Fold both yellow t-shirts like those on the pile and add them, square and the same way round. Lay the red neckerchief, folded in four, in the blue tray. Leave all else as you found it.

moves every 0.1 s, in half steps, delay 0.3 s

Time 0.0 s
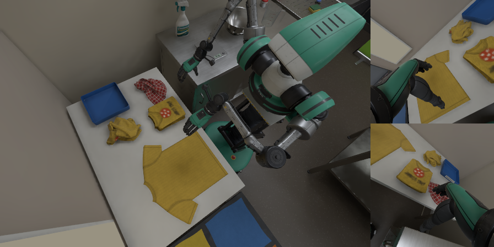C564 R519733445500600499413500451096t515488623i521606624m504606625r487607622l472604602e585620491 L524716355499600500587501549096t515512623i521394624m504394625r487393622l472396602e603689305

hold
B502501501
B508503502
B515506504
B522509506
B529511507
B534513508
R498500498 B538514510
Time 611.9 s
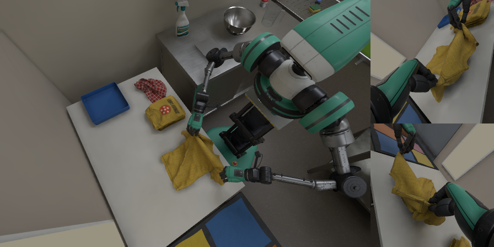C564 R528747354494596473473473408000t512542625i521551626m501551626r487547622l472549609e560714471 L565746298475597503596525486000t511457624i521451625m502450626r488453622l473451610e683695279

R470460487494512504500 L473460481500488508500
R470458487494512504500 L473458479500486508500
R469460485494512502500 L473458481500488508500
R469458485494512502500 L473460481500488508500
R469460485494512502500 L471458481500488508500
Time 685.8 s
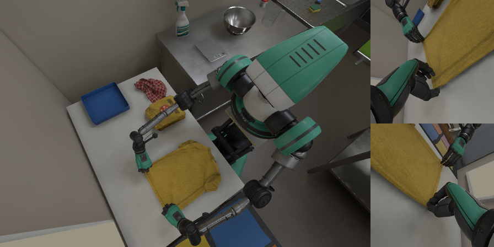C564 R460772309485598484552494415000t514541624i521549625m506549626r488547621l473549609e511717393 L497767250478597492558506419036t515479624i521428625m504428625r487428622l472426609e593716270

L500466502500500498500
L504466510500500496500
L509462522502502492500
L511456534502502490500
L511458544502502490500
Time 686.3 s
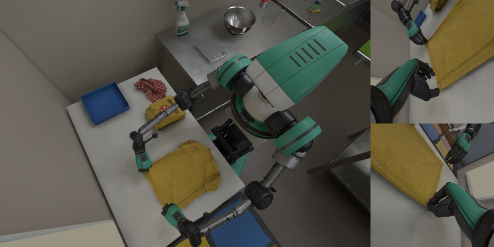C564 R460772309485598484552494415000t514541624i521549625m506549626r488547621l473549609e511717393 L498759251479597492558505419036t515479624i521428625m504428625r487428622l472426609e594715269

L514470550502502492500
L514482556502502494500
L514486562502500494500
L514488568502500494500e516514499
L512488570504502496500
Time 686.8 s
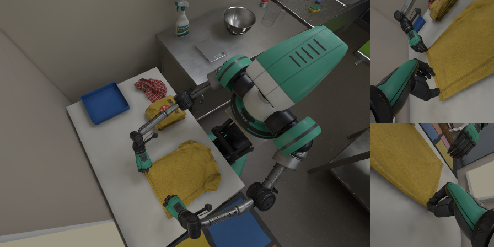C564 R460772309485598484552494415000t514541624i521549625m506549626r488547621l473549609e511717393 L501751261486599493557502418036t515479624i521428625m504428625r487428622l472426609e596716268

L512492572504502496500
L512494576502500494500
L512494576502500494500
L510494576502502494500
L510496574502502496500
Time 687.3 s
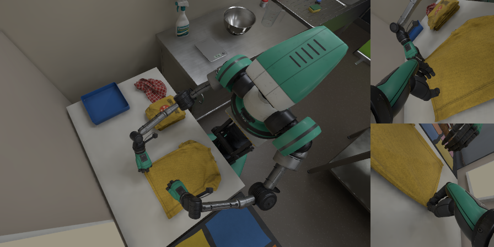C564 R460772309485598484552494415000t514541624i521549625m506549626r488547621l473549609e511717393 L504748279490599494556501417036t515479624i521428625m504428625r487428622l472426609e600720268

L512498572502500496500
L512500570502500496500
L510500570504502496500
L510500570
L510502570502500496500
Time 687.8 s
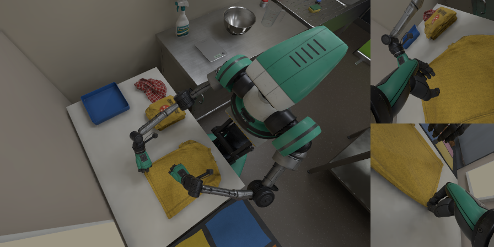C564 R460772309485598484552494415000t514541624i521549625m506549626r488547621l473549609e511717393 L508748300495600496556499417036t515479624i521428625m504428625r487428622l472426609e600725272

L510502570502500496500
L510504570
L510504570502500498500
L510504570502500498500
L508504566502500498500
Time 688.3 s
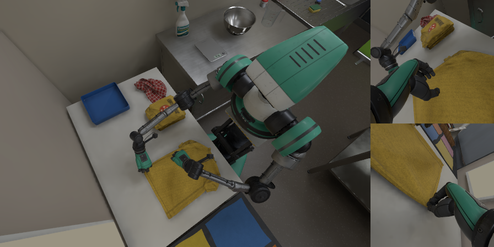C564 R460772309485598484552494415000t514541624i521549625m506549626r488547621l473549609e511717393 L510748317498600497556499417036t515479624i521428625m504428625r487428622l472426609e599728276

L508506560502502498500
L508506548502500498500
L505504536502500498500
L503502522
hold
